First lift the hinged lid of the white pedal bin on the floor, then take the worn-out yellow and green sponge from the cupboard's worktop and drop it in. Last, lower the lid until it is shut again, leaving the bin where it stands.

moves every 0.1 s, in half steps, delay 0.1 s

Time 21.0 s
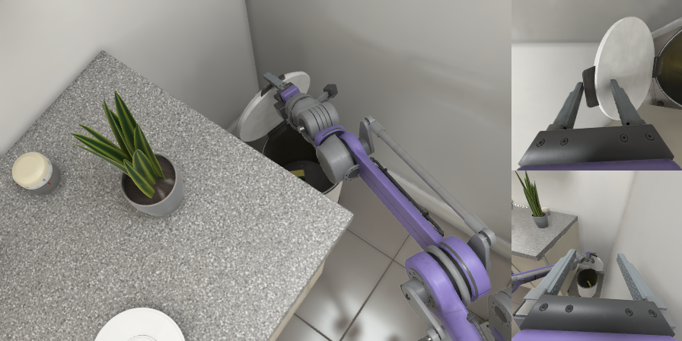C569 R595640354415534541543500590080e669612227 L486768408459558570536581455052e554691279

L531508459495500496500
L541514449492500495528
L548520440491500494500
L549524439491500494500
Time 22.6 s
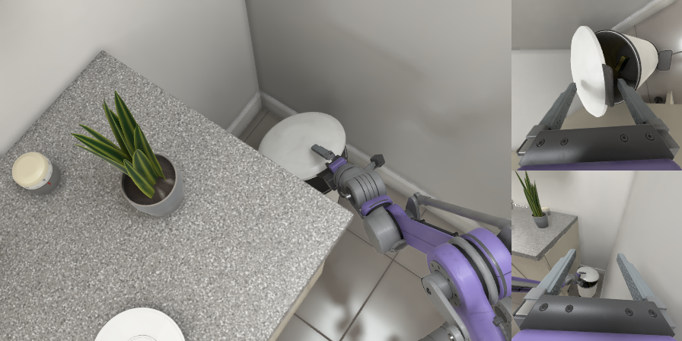C569 R595640354415534541543500590080e669612227 L517801368470576557548564440080e559677279

L514576484
L511574488
L506560491500500500500
L504544495
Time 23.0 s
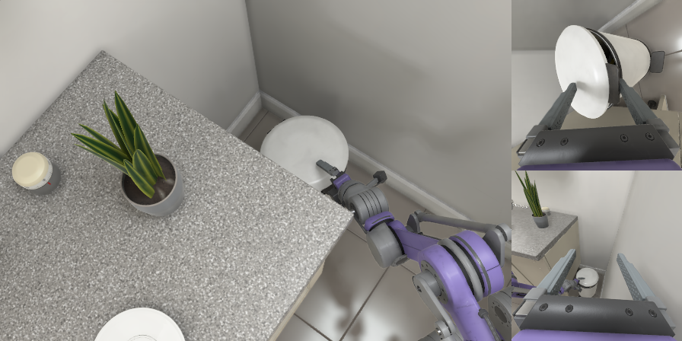C569 R595640354415534541543500590080e669612227 L520817365470576557548564440080e559690281

L504530495
L506518491
L512498485496500498500
L517478478491500494500
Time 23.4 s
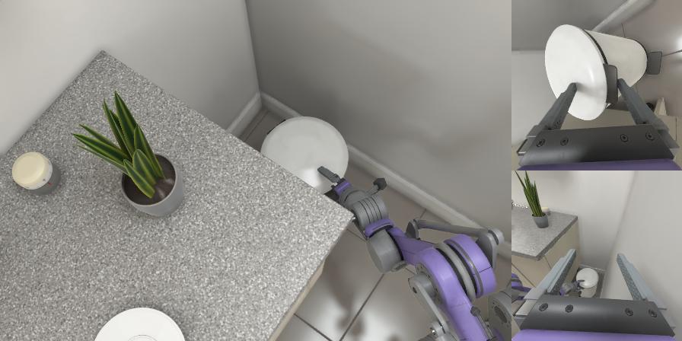C569 R595640354415534541543500590080e669612227 L521825363470576557548564440080e559697281

L523452472484500486500
L526432470480500482500
L520418476485500488500
L511416484492500495500
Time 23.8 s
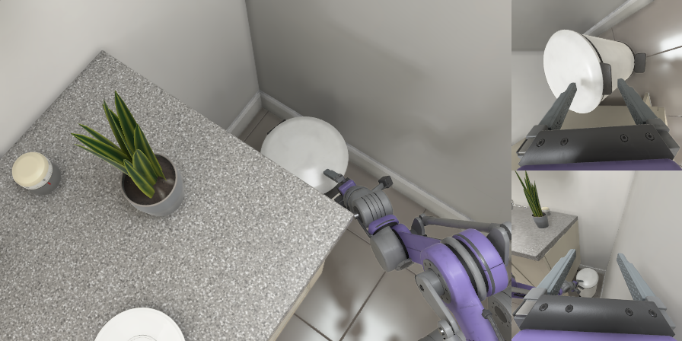C569 R595640354415534541543500590080e669612227 L526815358477584549553553434080e559683280

L506430491
L504450495
L501474497
L500492500
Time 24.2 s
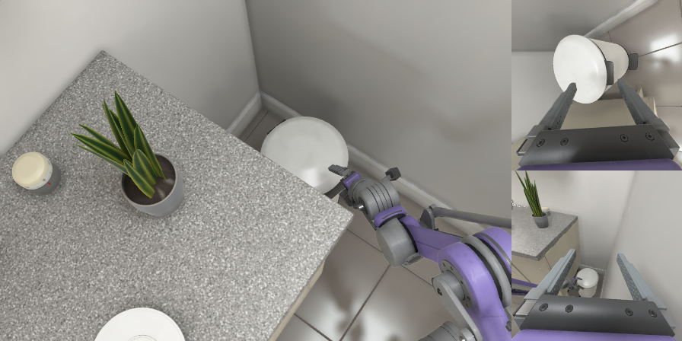C569 R595640354415534541543500590080e669612227 L528801355479586546554550432080e561668277

hold
hold
hold
hold
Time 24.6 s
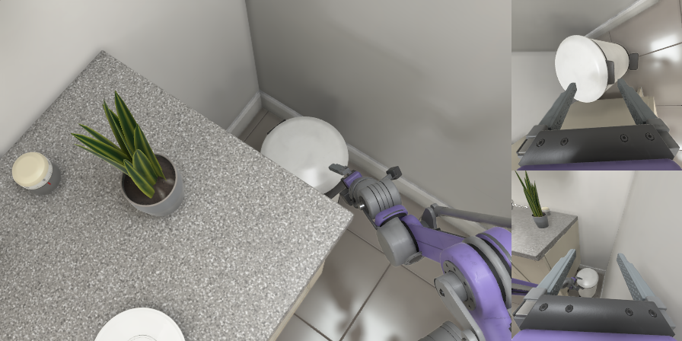C569 R595640354415534541543500590080e669612227 L528799355479586546554550432080e561667276

hold
hold
hold
hold
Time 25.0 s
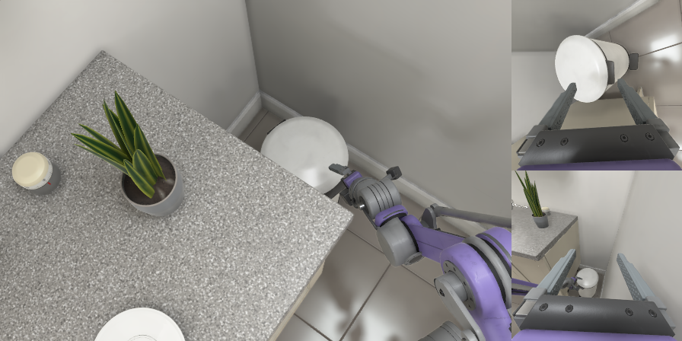C569 R595640354415534541543500590080e669612227 L528800355478586546554550432080e561667276

done
